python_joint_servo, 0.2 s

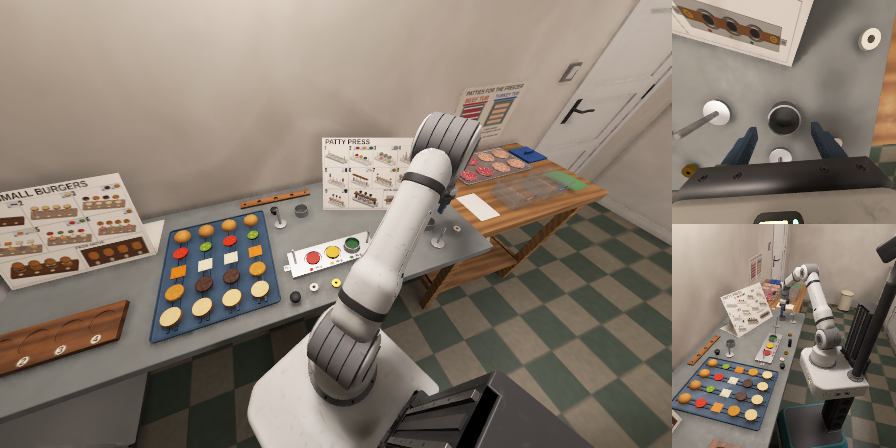R joints 78 44 84 0 52 -55, 185 -609 75, 0 -1 -100, -40 -92 1, 76. Torso joints 540. Base. Head -43 47. Camera -18 95 690, 50 -47 -73, -68 -73 0
arm.servo_j([1.369, 0.761, 1.463, -0.001, 0.911, -0.958])
arm.gripper.move(0.076)
torso.move(0.540)
base.move(0.000, 0.000, 0.000)
head.move(-0.754, 0.823)

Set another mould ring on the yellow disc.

arm.servo_j([1.370, 0.793, 1.467, -0.001, 0.875, -0.959])
base.move(0.000, 0.000, -0.001)
